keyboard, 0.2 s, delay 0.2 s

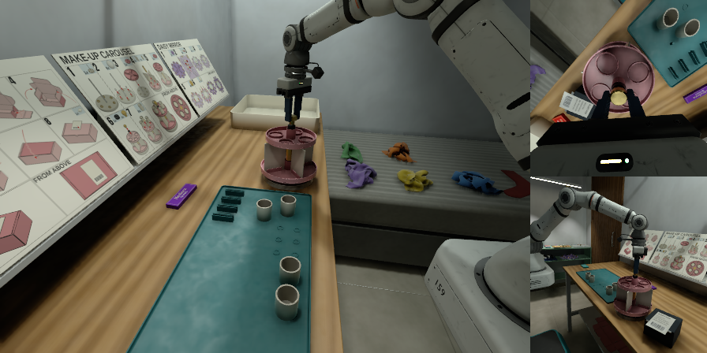R 94 255 841, 0 100 0, -73 0 -69, 30. Camera 483, 1 50 87, 100 -2 0

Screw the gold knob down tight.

> z10
